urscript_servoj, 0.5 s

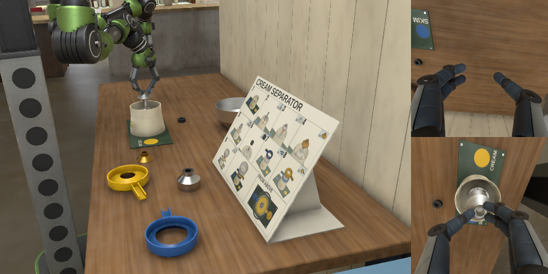R joints -55 -21 117 -29 -77 -126, 272 -22 165, -9 -3 -100, -100 -4 9, 14, tips 0 -17 144, 12 15 146, -12 15 146. L joints 6 -10 119 -38 -94 -115, 401 321 232, 0 0 -100, 19 98 0, 50, tips 0 34 145, 12 -32 147, -12 -32 147. Torso joints 814. Base. Camera -115 -1362 545, 39 84 -39, 90 -44 -4
servoj([-0.9674, -0.3640, 2.0497, -0.5044, -1.3362, -2.1932]) # right
rq_move(226) # right
set_thumb([0.000, -0.017, 0.144]) # right
set_index([0.012, 0.015, 0.146]) # right
set_middle([-0.012, 0.015, 0.146]) # right
servoj([0.0987, -0.1731, 2.0745, -0.6660, -1.6471, -2.0027]) # left
rq_move(155) # left
set_thumb([0.000, 0.034, 0.145]) # left
set_index([0.012, -0.032, 0.147]) # left
set_middle([-0.012, -0.032, 0.147]) # left
set_torso([0.814])
set_base([0.000, 0.000, 0.0000])

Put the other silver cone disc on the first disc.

servoj([-0.9688, -0.3627, 2.0052, -0.5101, -1.3003, -2.1715]) # right
rq_move(255) # right
set_thumb([0.000, -0.008, 0.141]) # right
set_index([0.012, 0.006, 0.143]) # right
set_middle([-0.012, 0.007, 0.143]) # right
rq_move(154) # left
set_thumb([0.000, 0.035, 0.145]) # left
set_index([0.012, -0.034, 0.147]) # left
set_middle([-0.012, -0.034, 0.147]) # left
set_base([0.000, 0.000, 0.0001])
